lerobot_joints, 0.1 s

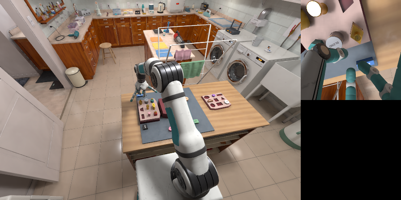R joints -10 46 77 0 57 -6, 692 110 136, -1 0 -100, 96 27 -1, 26, tips 0 -22 146, 112 -37 130, 12 17 146, -12 17 146, -112 -36 129. Torso joints 756. Base. Camera 20 173 839, 64 -13 -76, -19 -98 0
{"j1.pos": -9.9, "j2.pos": 46.3, "j3.pos": 76.9, "j4.pos": -0.2, "j5.pos": 57.2, "j6.pos": -5.7, "grip.pos": 17, "thumb_x.pos": 0.0, "thumb_y.pos": -21.7, "thumb_z.pos": 146.2, "index_x.pos": 111.9, "index_y.pos": -36.9, "index_z.pos": 129.6, "middle_x.pos": 12.3, "middle_y.pos": 16.8, "middle_z.pos": 146.1, "ring_x.pos": -12.4, "ring_y.pos": 17.1, "ring_z.pos": 146.0, "little_x.pos": -112.4, "little_y.pos": -36.3, "little_z.pos": 129.5, "t1.pos": 756.0, "forward.pos": 0.0, "left.pos": 0.0, "turn_left.pos": 0.0}

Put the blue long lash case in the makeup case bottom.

{"j1.pos": -9.8, "j2.pos": 55.4, "j3.pos": 61.9, "j4.pos": -0.1, "j5.pos": 62.7, "j6.pos": 2.6, "grip.pos": 18, "thumb_x.pos": 0.0, "thumb_y.pos": -22.4, "thumb_z.pos": 146.2, "index_x.pos": 112.4, "index_y.pos": -37.1, "index_z.pos": 129.1, "middle_x.pos": 12.8, "middle_y.pos": 17.4, "middle_z.pos": 146.4, "ring_x.pos": -12.8, "ring_y.pos": 17.8, "ring_z.pos": 146.3, "little_x.pos": -113.0, "little_y.pos": -36.5, "little_z.pos": 128.9, "t1.pos": 755.9, "forward.pos": -0.1, "left.pos": -0.3, "turn_left.pos": 0.0}
